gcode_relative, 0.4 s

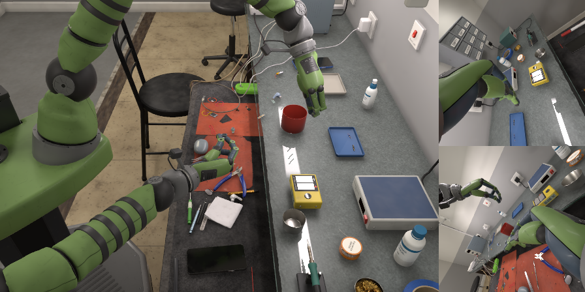R 371 460 211, -58 81 -9, 81 57 -12, 0, tips 17 34 146, 16 55 144, 6 34 76. L 508 661 274, 15 21 -97, -87 49 -3, 0, tips 16 -34 146, 16 -50 143, 7 -34 79. Camera 909 -84 895, -52 52 -68, 71 71 0

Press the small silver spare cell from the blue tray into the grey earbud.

T1 G91 G1 X37.5 Y-9.8 Z16.2 A5.6 B6.5 C1.2 S0.0
T2 G91 G1 X-15.2 Y-61.9 Z25.0 A-1.1 B-0.5 C7.6 S0.0
